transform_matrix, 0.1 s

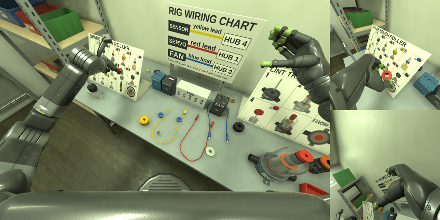R 411 -298 438, 46 89 0, 82 -42 39, 96, tips 15 -12 123, 21 106 124, 4 106 125, -13 107 122, -28 104 102. L 593 234 225, 36 -43 -83, -76 -65 0, 17, tips 15 -24 124, 15 -67 126, 7 -45 63, -10 -43 56, -22 -42 51. Base. Head 0 54. Camera 64 0 620, 58 0 -81, 0 -100 0
right matrix: -0.347 0.818 0.458 0.411 0.181 -0.421 0.889 -0.298 0.920 0.391 -0.002 0.438; gripper: 0.096; thumb: 0.015 -0.012 0.123; index: 0.021 0.106 0.124; middle: 0.004 0.106 0.125; ring: -0.013 0.107 0.122; little: -0.028 0.104 0.102
left matrix: 0.537 -0.761 0.364 0.593 -0.627 -0.649 -0.431 0.234 0.565 0.003 -0.825 0.225; gripper: 0.017; thumb: 0.015 -0.024 0.124; index: 0.015 -0.067 0.126; middle: 0.007 -0.045 0.063; ring: -0.010 -0.043 0.056; little: -0.022 -0.042 0.051
base: 0.000 0.000 0.000
head: 0.001 0.949

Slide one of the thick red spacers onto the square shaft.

right matrix: -0.347 0.818 0.458 0.411 0.182 -0.421 0.889 -0.298 0.920 0.392 -0.003 0.438
left matrix: 0.620 -0.663 0.420 0.605 -0.551 -0.749 -0.369 0.279 0.559 -0.002 -0.829 0.260; gripper: 0.002; thumb: 0.016 -0.036 0.121; index: 0.017 -0.054 0.122; ring: -0.010 -0.044 0.056
head: -0.002 0.947
